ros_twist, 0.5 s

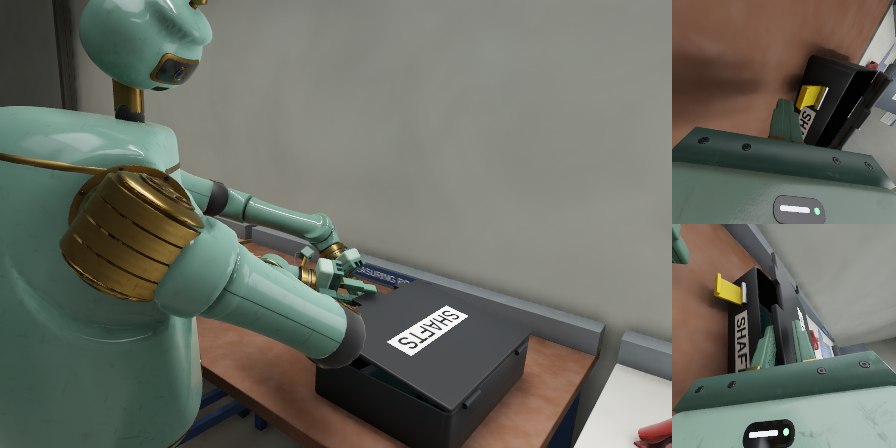R 504 72 139, 95 -22 -23, 15 -32 94, 23. L 565 204 61, 30 -63 -71, 30 -65 70, 0. Base. Camera 62 -705 509, 41 88 -24, 91 -41 4

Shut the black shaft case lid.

right_twist: {linear: {x: -0.002, y: 0.006, z: -0.051}, angular: {x: -0.12, y: -0.05, z: 0.01}}
right_gripper: {position: 0.023}
left_twist: {linear: {x: 0.000, y: 0.000, z: 0.000}, angular: {x: 0.00, y: 0.00, z: 0.00}}
left_gripper: {position: 0.000}
cmd_vel: {linear: {x: 0.000, y: 0.000}, angular: {z: 0.000}}
